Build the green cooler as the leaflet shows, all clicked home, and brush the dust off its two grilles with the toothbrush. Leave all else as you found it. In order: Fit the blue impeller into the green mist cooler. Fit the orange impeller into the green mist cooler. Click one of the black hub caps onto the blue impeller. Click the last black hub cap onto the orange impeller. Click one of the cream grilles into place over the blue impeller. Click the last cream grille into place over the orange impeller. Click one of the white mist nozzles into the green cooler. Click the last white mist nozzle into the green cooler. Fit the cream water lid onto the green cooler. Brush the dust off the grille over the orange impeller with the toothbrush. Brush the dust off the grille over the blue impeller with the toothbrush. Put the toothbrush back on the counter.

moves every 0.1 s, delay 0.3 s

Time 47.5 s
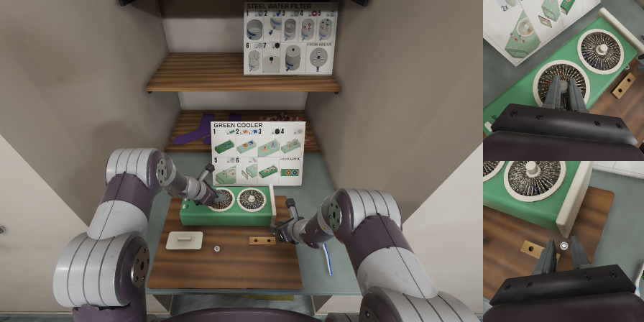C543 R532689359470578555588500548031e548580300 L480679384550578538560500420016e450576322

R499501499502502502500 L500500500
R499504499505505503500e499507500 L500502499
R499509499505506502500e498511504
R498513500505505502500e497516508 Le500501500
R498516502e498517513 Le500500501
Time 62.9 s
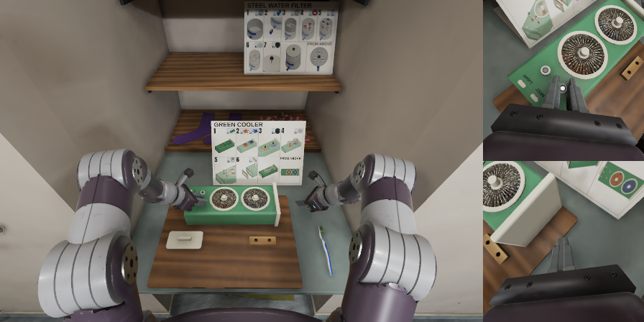C543 R557686383454579540566500575000e570583323 L464679379550578538561500421017e440575320

L513499500
L505499499500501499511
hold
L499499499500500500500
hold
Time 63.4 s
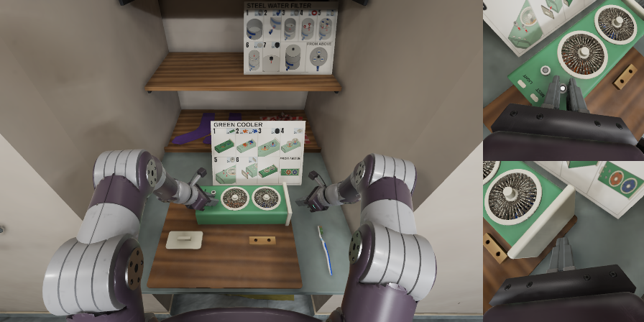C543 R557686383454579540566500575000e570583323 L473679380550578538560500420018e446575320

L499497499
L500490499
L500484499
L500486499
L500491499
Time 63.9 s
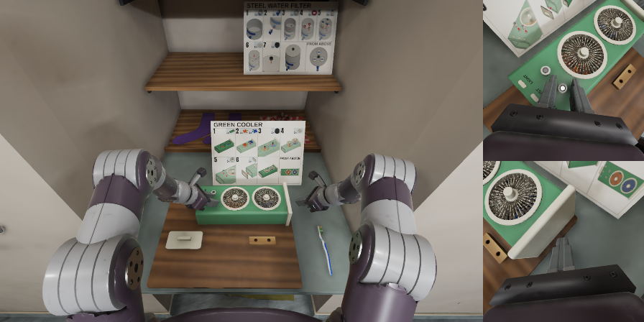C543 R557686383454579540566500575000e570583323 L473677380550578538560500420028e446573319

L500496499
hold
hold
L500499499500500500472
hold
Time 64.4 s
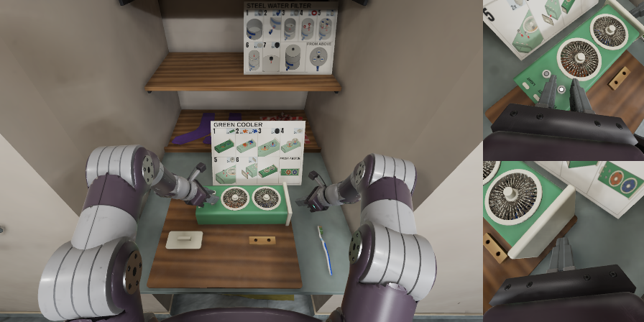C543 R557686383454579540566500575000e570583323 L473673380550578538560500420028e446570318

hold
hold
L499500499
L499505499
L499510498
L500511499
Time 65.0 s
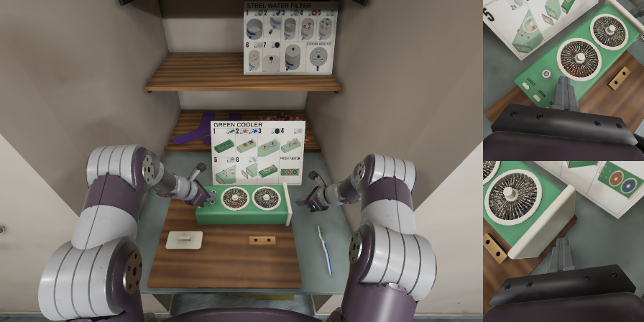C543 R557686383454579540566500575000e570583323 L474673380550578538560500420000e446570318

L500510500
L500510499
L499512498
L499513498
hold
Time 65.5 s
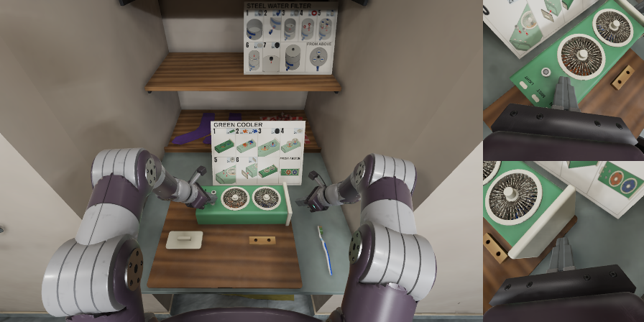C543 R557686384454579541566500575000e570583324 L473677381550577538560500420000e446574320

hold
L500502498
L499491496498500501540
L496480486499499501540
L492475473500499501540
L490480464499499501529
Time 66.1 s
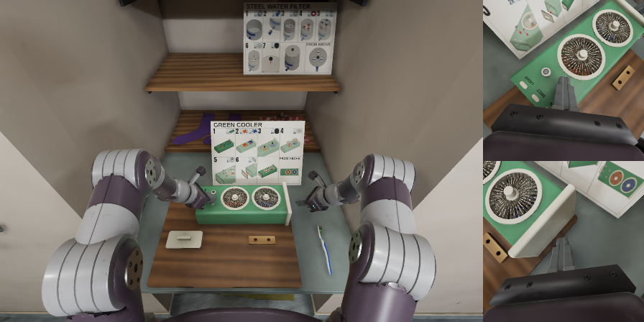C543 R557686384454579541566500575000e569583324 L473677381551577539560500420000e446574320

L489488462499499500500
L490494468499499500500
L493496477499499501500
L496497487
hold
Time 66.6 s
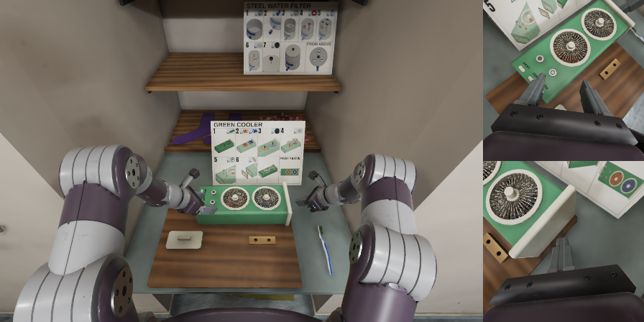C543 R557686384454579541566500575000e570583324 L469668367549578539562500422068e444563309

L500500498
hold
hold
L497503495499501502500
L491513486498505508500
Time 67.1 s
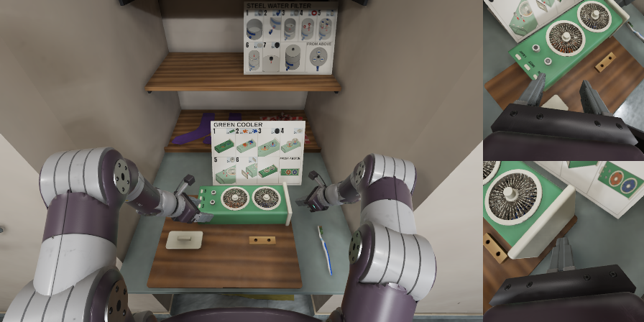C543 R557686384454579540566500575000e570583323 L467667361548579539563500422068e444560304

L481525474496511516500
L469535462494518524500
L457539454493524531500
L446537453493531537500
L439530457495538541500
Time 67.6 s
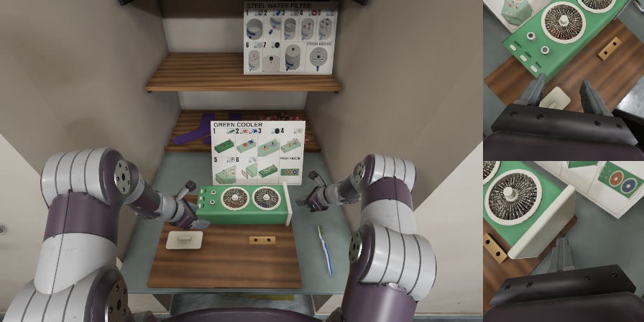C543 R557686384454579540566500575000e570583323 L461675353538588530552507415068e443562305

L438521468498545541500
L445510484501549540500e499512510
L459501500505552536500e500510514
Re500500500 L480494514509553531500e499511513
L502490521512552525500e500512508
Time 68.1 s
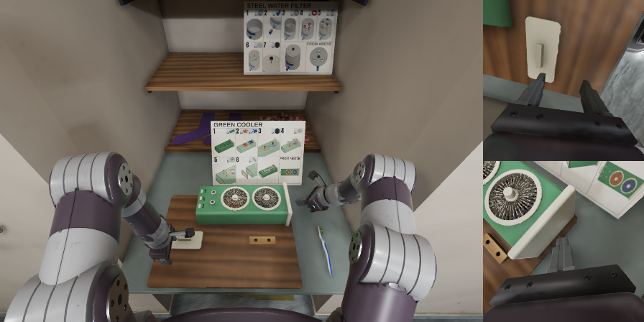C543 R557686384454579540566500575000e570583324 L431690333485597517477514404068e442567308

Re500501499 L521486523515548518500e500511507
L534484519516542512500e499510505
L539483513516535507500e499509504
Re500501500 L536484508514527503500e498508504
L528487504511519500500e497506502
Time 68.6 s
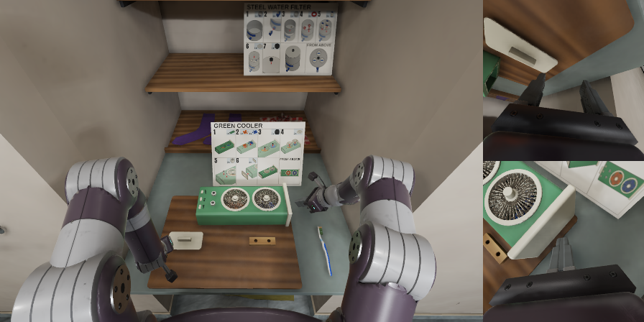C543 R557687383454579540566500575000e570584323 L428688341476580555409501458068e441572311

L518491501507512500500e497504502
hold
hold
hold
hold
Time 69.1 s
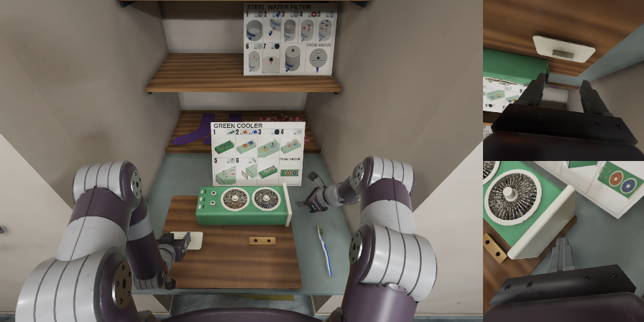C543 R557687384454579541566500575000e570585323 L444681345501565576400499502068e441576313

L501511506
L502522513
L502528515
L502528515500499499500
L501524511
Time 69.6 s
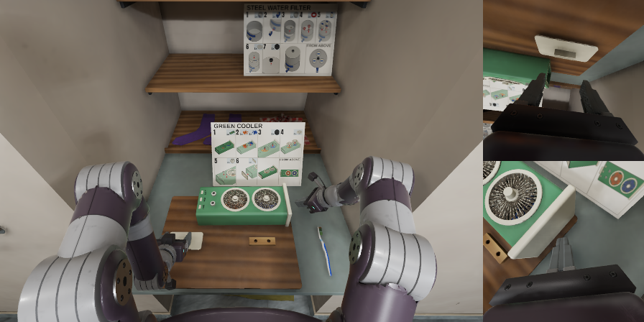C543 R557687384454579541566500575000e570585324 L445683347502564577400500503068e441578315

L500519507500500500500
L500511503
hold
hold
L500499499500500500460
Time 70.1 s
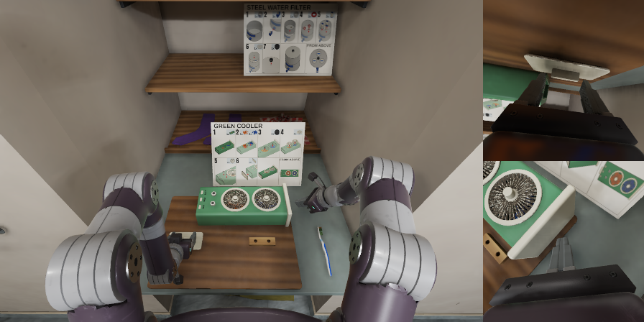C543 R557688383454579541566500575000e570585323 L446697354502564577400500502068e443592321

L500499499500500500460
L500499499500500500460
L500499499500500500490
L500498499500500500490
L499489499500500500490
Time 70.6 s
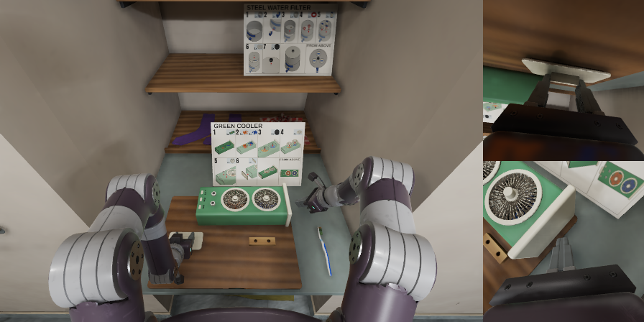C543 R557688384454579540566500575000e570585323 L446698354502564577400500502049e443593322

L499478499
L500468499
L500463499
L500467499
L500476499501502503500
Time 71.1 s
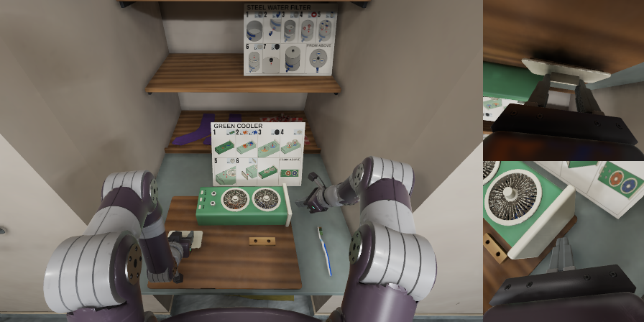C543 R557688383454579540566500575000e570585323 L446692354502565576400500502049e443584318

L499487500501514517500
L499495500500527532500
L500499500500532539500
L500500499500533540500
L500499499500533540500
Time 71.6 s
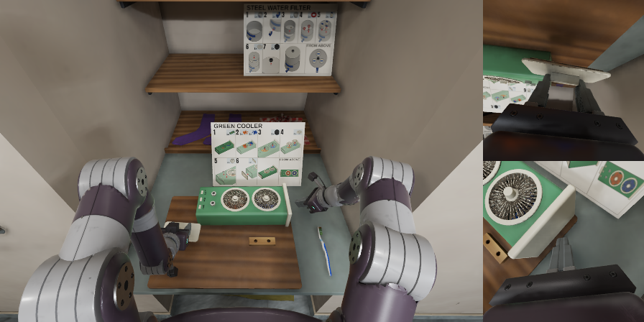C543 R557688384454579540566500575000e570585324 L446679354501564577401489511049e444573313

L499499499500533540500
L499499499500533540500
L500499499500533540500
L500499499500534540500
L500500499500534541500
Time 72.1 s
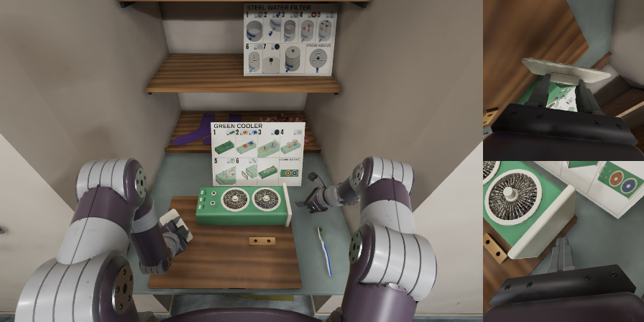C543 R557688384454579540566500575000e570585323 L446679354501564577466428561049e444573312

L499500499500533541500
L500499499500533540500
L500499499500534540500
L500499499500532538500
L500500500498524526500
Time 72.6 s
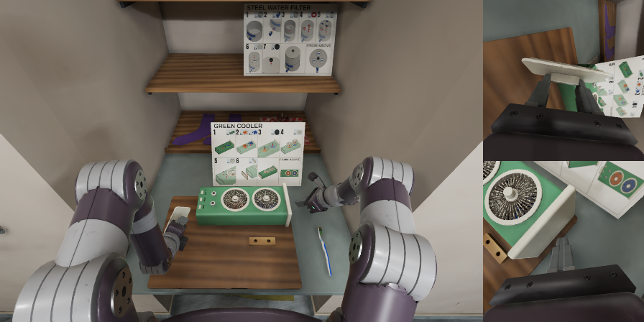C543 R557688384454579540566500575000e570585323 L446679354501564577552434555049e444573311

L500501500495517513500
L500501500493514507500
L500501500493515507500
L500502500493516507500
L501502501494516506500
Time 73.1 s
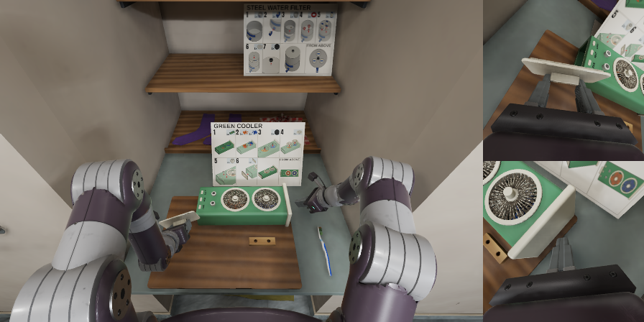C543 R557688384454579540566500575000e570585323 L446680354504567574596477516049e443572310

L501502501494516506500
L500502501495517505500
L500501502495517505500
L500501502495517504500
L500501502496518504500
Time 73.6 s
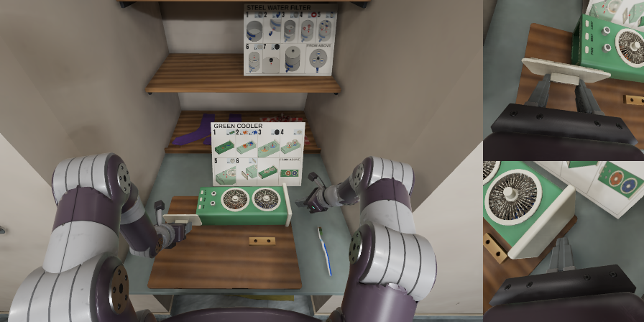C543 R557688384454579540566500575000e570585323 L446681355515577562599490488049e439568310

L500502502497518503500
L501502502497518503500
L501502503498518502500
L501502504498519502500
L500502504499519501500
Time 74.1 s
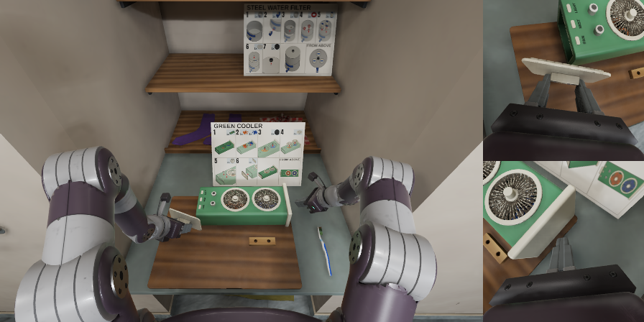C543 R557688384454579541566500575000e570585323 L447683357528583548590495457049e435567312

L500502505499519500500
L500503505500518500500
L500503506500518500500
L500503508501519499500
L500504509501519498500
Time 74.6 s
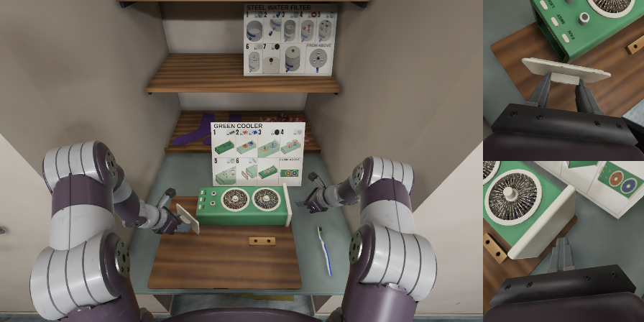C543 R557688383454579541566500575000e570585323 L447684359540585534570495428049e430569318

L499504511502518497500
L499505512502518497500
L499505514502518497500
L499506518503518496500
L499508520504517495500
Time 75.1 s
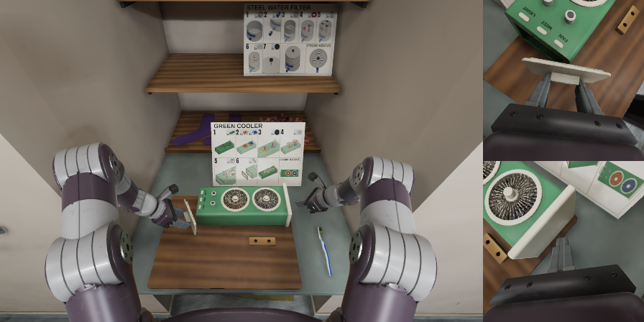C543 R557688383454579541566500575000e570585323 L447687365553583517537495407049e426578325

L499510523504515495500
L500511527503512496500
L501511527503508497500
L501510524502505498500
L501505514
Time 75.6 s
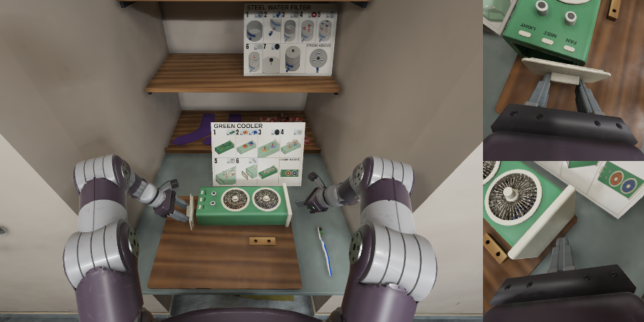C543 R557688383454579541566500575000e570585323 L447692376562578502506498400049e425595333

hold
hold
L500498499501500500500
L500499499
hold
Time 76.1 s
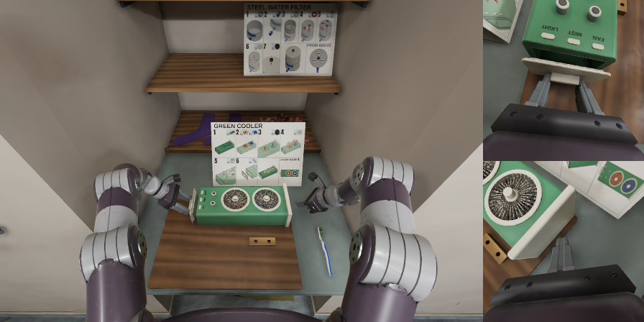C543 R557688383454579540566500575000e570585323 L447696384564577499499499400049e425604335

R499501500 L501500499
R493508501 L503501499
R488515503 L506503498500501501500
R486514503 L508502498
R488508501 L509500499
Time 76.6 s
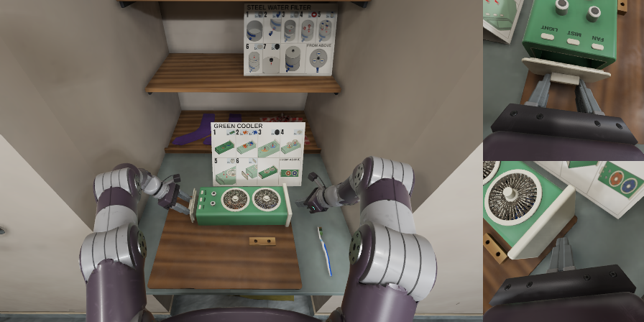C543 R557688384454579540566500575000e569586324 L447696384564577500499500400049e425604336

R493502500 L509499499
R497500499 L509499499
R496499499 L510498499
R492499499 L512499499
R492499499 L510500499
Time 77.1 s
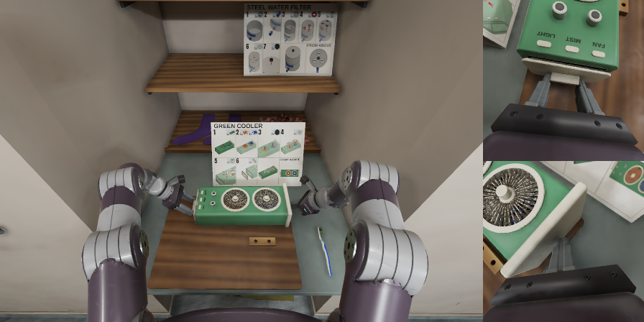C543 R551694385454579541566500575000e567590326 L451697384563577499498500400049e428604336

R492499498 L509499499
hold
R493500498 L507500498
R498500498 L501500498
R504500498 L494500499
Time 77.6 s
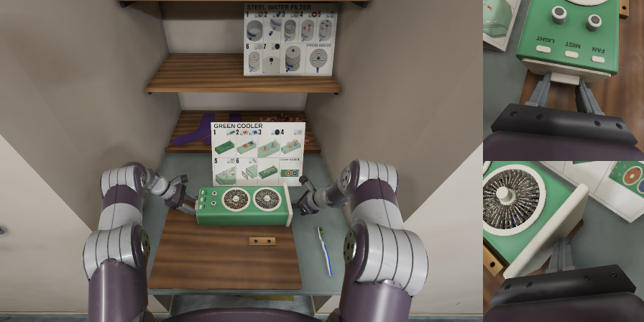C543 R551694385456580541567499574000e566589325 L453697384563578499499500400049e429602336

R505499499 L494499499
R503499499 L496499499
hold
hold
hold
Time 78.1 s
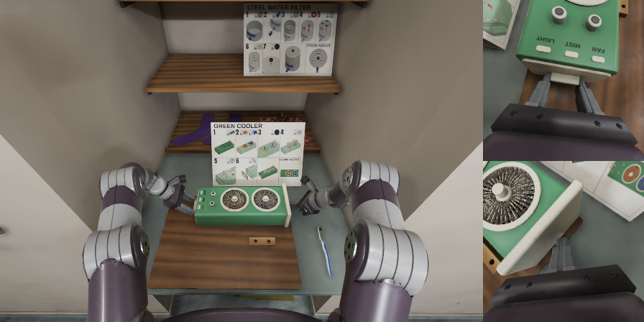C543 R552694385454579541566500575000e567590326 L451697384563577499498500400048e428604336

hold
hold
R499498499
hold
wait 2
R504489496500501500532 L499499499500500500517
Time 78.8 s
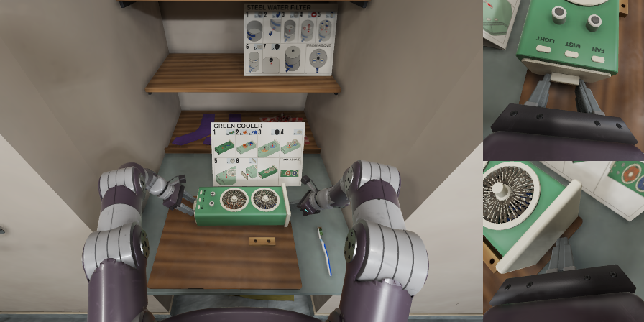C543 R552694385454579541566500575000e567590326 L451697384563577499498500400048e428604336

R506479491499502500500 L499498499
R499473481498504499500 L497490499
R490472471498506498500e489463483 L495479499500500499524e499497499
R486471467498507498500 L497466498
R484471466498507498500 L504460498501500499500
R483470466498507499500 L518465498500500496500
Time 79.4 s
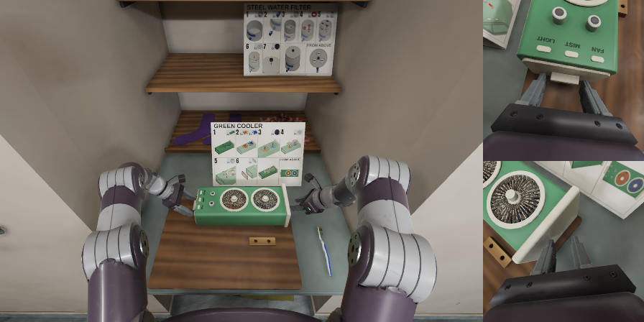C543 R553687381455580541568501573032e567582321 L450695384563577499498500400065e427602336

R483472467498506500500 L530476498500500494500
R488477473498505500500 L534484499500500493500
R491483480499504499500 L536490499500500492500
R495491489499502500500 L534493499500500492500
R498497495 L529494499500500493500
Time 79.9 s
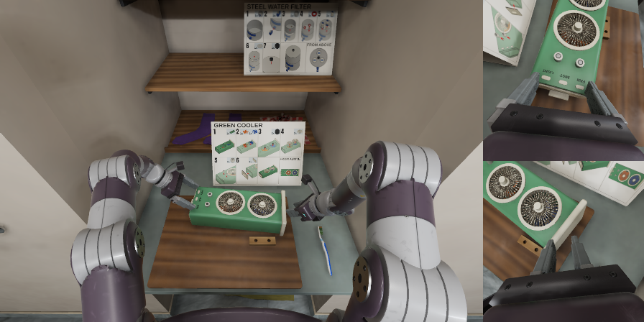C543 R545670364464582545578500563032e558561307 L456678384567574499498500400089e430590333

L517495499
hold
L500499499
hold
L500499499
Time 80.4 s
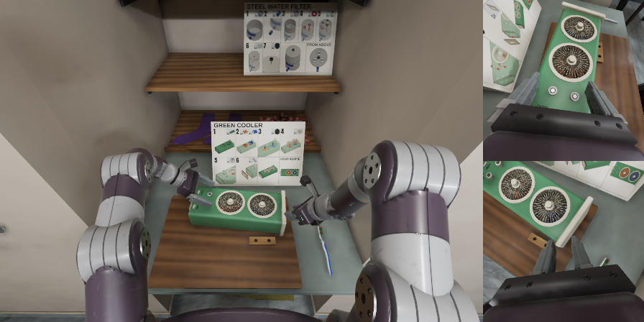C543 R542666359466583545580500560032e555556301 L472674384575566499498500400089e436589333

R502502497500499498500
R506506490498496495500
R513512481496491490500
R520519473495486485500
R527523465494481481500
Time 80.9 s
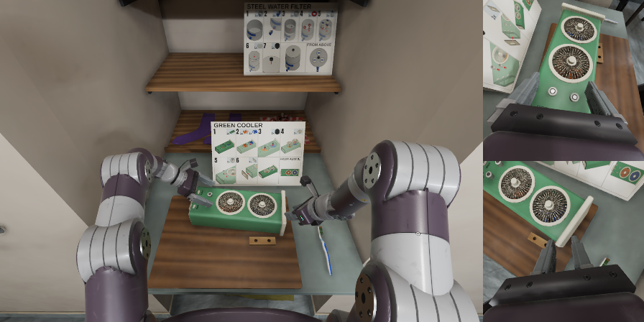C543 R543666358467583544580500561032e555557301 L472674384575566499498500400089e436589334

R535524459493476478500e506506497 Le500501501
R542523457492470475500e507506497
R547521458493466472500
R549517462494462471500
R547513469495458472500
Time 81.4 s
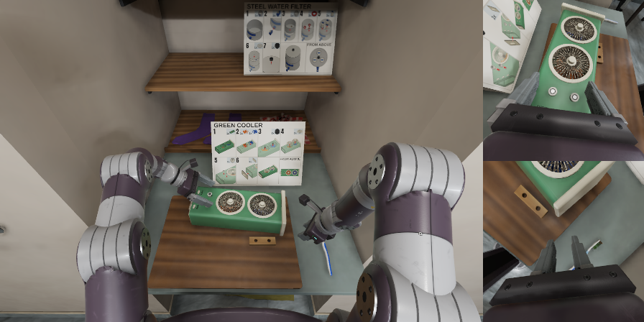C543 R555676343482594528556487582032e557558301 L472674384575566499498500400089e436589334

R541508478497455473500e510508501
R533505488499454475500
R521502498502454478500
R509500504505455481500e508509497
R496498507507457485500
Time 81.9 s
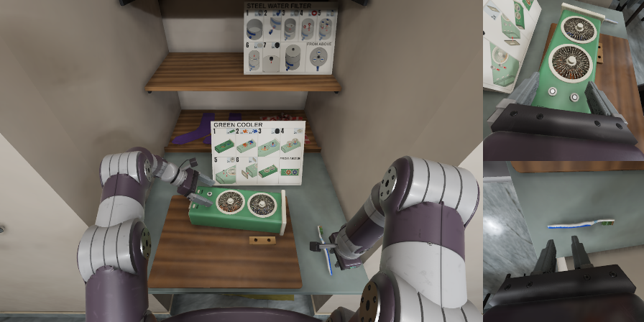C543 R581685325519596520469487594032e563563298 L472674384575566499498500400089e436589334

R485497509508460489500
R478496509509464492500
R474494507510469494500
R474494505509475497500
R478494503508481499500
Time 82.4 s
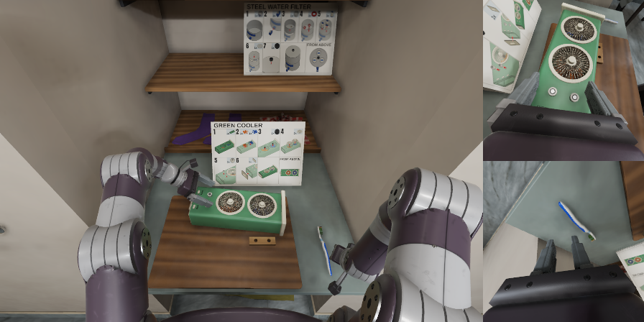C543 R582685327522587545412498548032e566567296 L472674384575566499498500400089e436589334

R483495502506486500500
R490497500504492500500
R496498499
hold
hold
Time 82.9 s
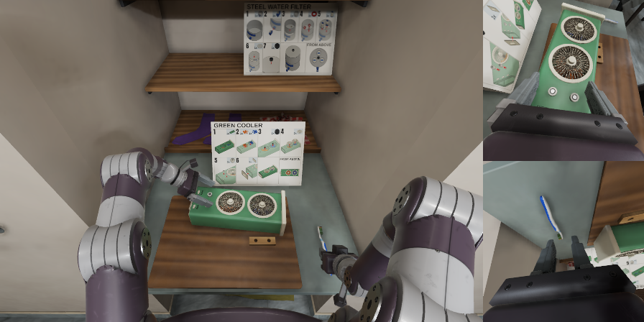C543 R570683331504578563400500506032e568569294 L472674384575566499498500400089e436589334

hold
hold
hold
R501500499
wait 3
R505508502
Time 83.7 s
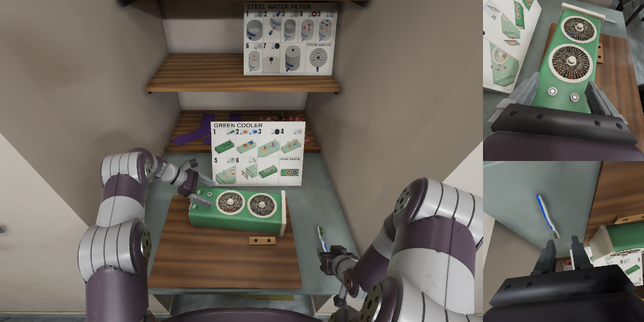C543 R569683331502577564400500503032e569569294 L472674384575566499498500400089e436589334

R511518504
R515523505
R515524505
R513523505
R509521504
